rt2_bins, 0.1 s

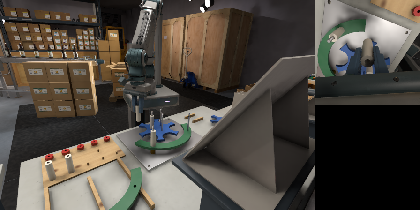R 463 -166 195, 1 0 -100, -77 -63 0, 20. Base. Camera 1098 -338 470, -86 36 -36, 38 93 2

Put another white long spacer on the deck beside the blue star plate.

0 124 147 134 128 128 128 255 128 128 128
